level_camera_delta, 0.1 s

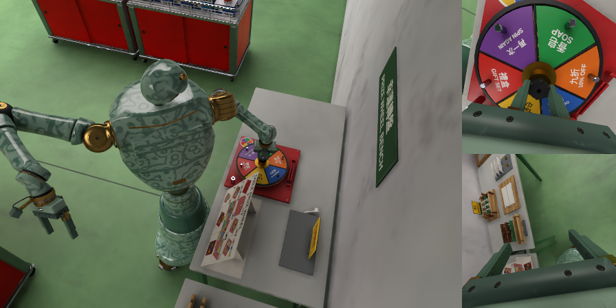R -532 997 400, 20 84 -50, -89 38 27, 110. L 202 1400 994, 0 100 0, 100 0 -6, 34. Base. Camera 1501, 2 81 59, 100 -2 0

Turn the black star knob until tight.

R500500500 L500500499501561501491
